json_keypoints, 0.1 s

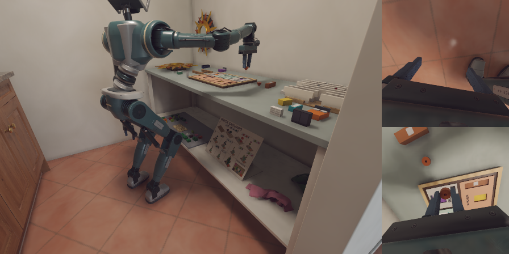R 499 -506 917, 1 0 -100, -95 31 -1, 25. L 95 375 295, -1 1 -100, 0 -100 -1, 110. Base. Camera -650 -1040 1084, 67 60 -43, 65 -76 -3
{"right": {"points": [498.0, -505.5, 1036.8, 520.6, -512.5, 917.0, 477.5, -498.7, 916.6]}, "left": {"points": [96.4, 373.5, 414.7, 95.6, 309.8, 294.0, 95.4, 439.8, 295.5]}, "base": [0.0, 0.0, 0.000]}

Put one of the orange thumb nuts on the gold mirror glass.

{"right": {"points": [520.1, -446.2, 1036.8, 538.1, -443.4, 916.9, 504.1, -448.6, 916.6]}, "left": {"points": [96.3, 373.6, 414.7, 95.6, 309.8, 294.0, 95.4, 439.8, 295.4]}, "base": [0.0, 0.2, 0.000]}
